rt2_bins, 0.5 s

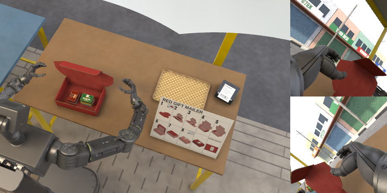R 627 -244 988, 8 98 16, 99 -9 9, 42, tips 12 12 104, 18 66 105, 3 67 105, -10 67 102, -23 68 92. L 541 227 1005, 36 -93 3, -85 -34 -41, 42, tips 12 -12 105, 18 -66 105, 3 -67 105, -11 -67 102, -23 -69 92. Base. Camera -167 -603 2533, 44 12 -89, 33 -94 4

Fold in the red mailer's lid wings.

0 128 128 128 128 128 128 122 128 128 128 128 128 128 128 128 128 128 128 128 128 128 128 153 147 118 88 171 104 122 128 128 128 128 128 128 128 128 128 128 128 128 128 128 128 128 128 128
